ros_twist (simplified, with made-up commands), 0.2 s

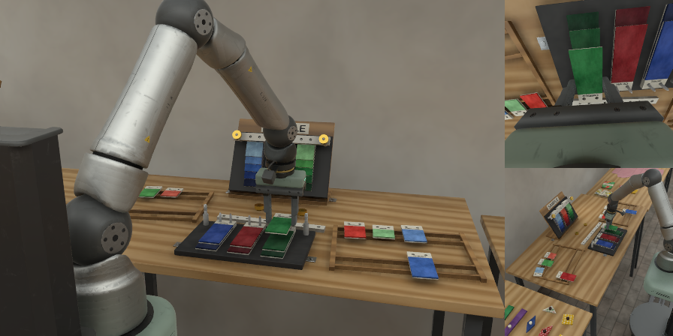R 509 -201 68, 10 0 -100, -1 100 0, 51. Base. Camera -618 -448 533, 92 26 -28, 27 -96 -1

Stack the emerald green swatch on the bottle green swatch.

twist: {linear: {x: 0.003, y: -0.001, z: -0.045}, angular: {x: 0.00, y: 0.00, z: 0.00}}
gripper: {position: 0.046}
cmd_vel: {linear: {x: 0.000, y: 0.000}, angular: {z: 0.00}}
